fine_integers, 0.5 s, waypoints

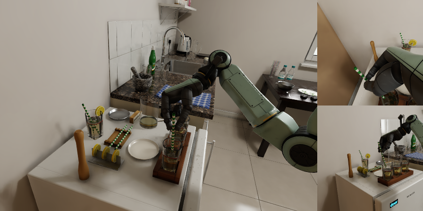R 474 -3 232, -12 72 -68, 99 5 -12, 0, tips 19 42 148, 22 65 150, 8 53 81, -14 50 72. Camera 407 459 527, 22 -87 -45, -95 -29 9
47398,-253,23218,-17018,-17022,-5998,0,1851,4249,14816,2206,6465,15023,840,5251,8137,-1357,4957,7185

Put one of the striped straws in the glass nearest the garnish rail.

47432,-1743,18815,-17064,-17046,-5989,29,1951,4748,14716,2306,5964,14822,840,5252,8042,-1357,5057,7186
